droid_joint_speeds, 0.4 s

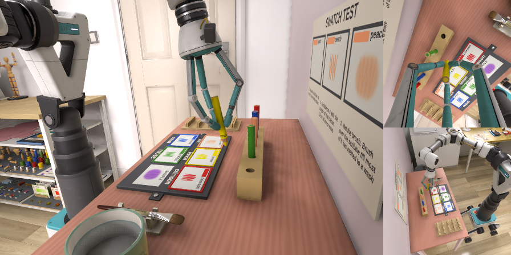R joints 109 46 -100 93 -90 78 45, 630 -179 880, 21 3 -98, -98 -2 -21, 9, tips 0 -13 199, 9 4 199, -9 5 199. Torso joints 249. Camera 731 -633 1024, -33 89 -31, 95 32 -7

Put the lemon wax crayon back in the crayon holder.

[-0.11, -0.01, -0.05, -0.37, 0.02, -0.13, -0.36, 0.91, 0.000, 0.000, 0.000, -0.003, 0.003, 0.000, 0.000, -0.003, 0.000, 0.004]
